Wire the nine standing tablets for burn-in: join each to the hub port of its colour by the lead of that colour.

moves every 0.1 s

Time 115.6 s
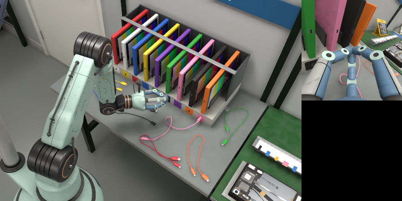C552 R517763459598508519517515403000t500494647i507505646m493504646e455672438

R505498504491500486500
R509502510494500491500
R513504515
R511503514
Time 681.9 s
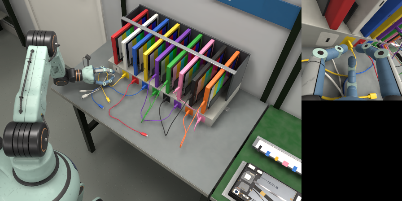C552 R450786518596517523526487404021t500482647i516509647m483510646e398695473

Rm501499501
R500500500
R500500500m501499500
Rt500503500i497499500m504497500
R499497498502502500500t500503499i495497498m505497498
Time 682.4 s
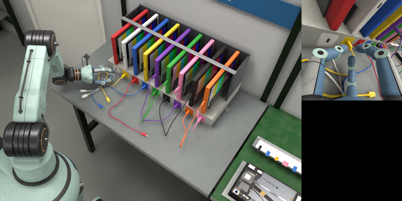C552 R449786518596517523525486404020t500482647i515509647m484509647e397694472

R498494496505505501500t500503500i497499500m503498500
R497491493509509501500t500503499i495497498m504498498
R496490491512512501500t500499500i501500500m499501500
R496490490513513501500t500500501m500500501
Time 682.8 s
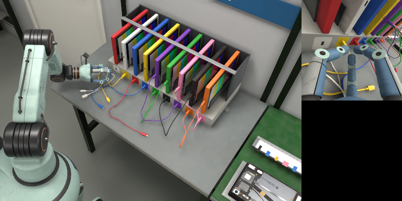C552 R448782515598516513514499401011t500486646i511506646m488507645e396693472

R496490490514513500500i502501501
R496492490514513500500m500500501
R495493490514513500500
R495494490513513500500
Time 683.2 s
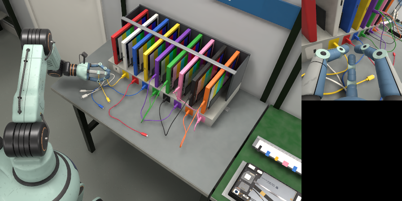C552 R446778510599515498495520402013t500485647i513507647m487507647e394692472

R496495490513514500500
R496497490513514499500
R496497490513513499500
R496498491513513499500
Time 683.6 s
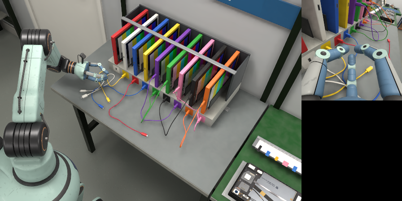C552 R444777505597517481476539411013t500485647i513507647m487507647e394693472

R496498491513514499500
R496499491513513499500
R495499491513513499500
R495499491513514499500
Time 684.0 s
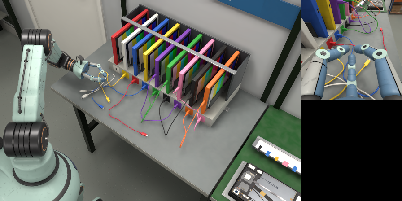C552 R442776501592521466461556427013t500485647i513507647m487507647e395693472

R496499491513515499500
R496500492512514498500
R495500492512514498500
R495500492512514499500
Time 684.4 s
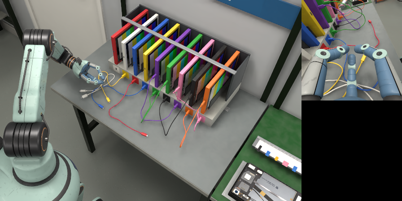C552 R440776497584526452449569449013t500485647i513507647m487507647e396693472

R496500493512514499500
R496500493512514498500
R496500493511515498500
R495500494511515498500
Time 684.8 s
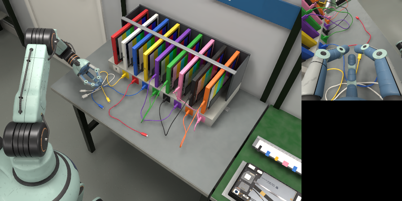C552 R438776493573534440442577474013t500485647i513507647m487507647e399692471

R495501494511515498500
R495501494511515498500
R496500495511515498500
R496500495511515498500
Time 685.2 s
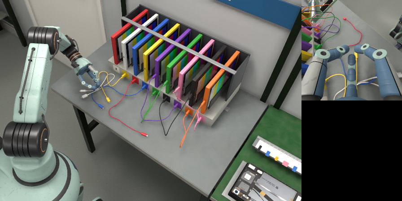C552 R435777490560542432442582500013t500485647i513507647m487507647e402690471

R495500495510516498500
R495501496510516498500
R495501496510516498500
R495500496509516498500
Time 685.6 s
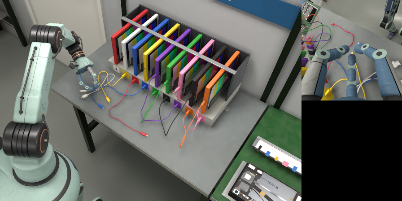C552 R432777488544552427448581526013t500485647i513507647m487507647e406687469

R496500496509516498500
R496501497509516497500
R495500497508516497500
R495500498508517498500
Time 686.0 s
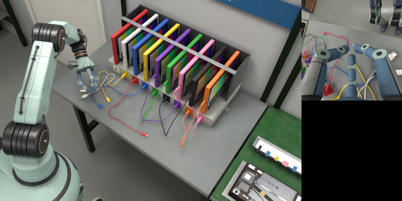C552 R430778487529560425461579548013t500485647i513507647m487507647e409683468

R495501498508517498500
R496501498508517497500
R496500499508517497500
R495501500507517497500
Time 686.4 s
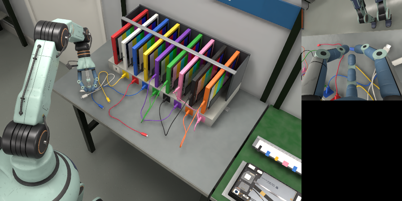C552 R427778486513568428479573565013t500485647i513507647m487507647e413679465

R495501500507517498500
R496501500507517498500
R496501501507517497500
R496502501506518497500
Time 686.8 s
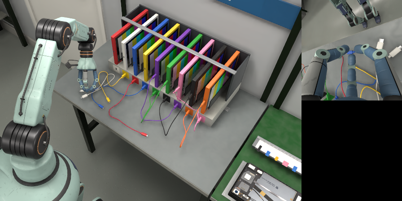C552 R425779486498575434500566575013t500485647i513507647m487507647e417675462

R496502502506518498500
R497502503506517498500
R497502503506518498500
R497503503505518498500
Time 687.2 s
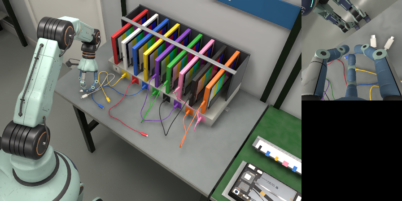C552 R423780487484581443523559577013t500485647i513507647m487507647e420672460

R498503504505518498500
R498504504504518498500
R499503504504519498500
R500504504503518499500
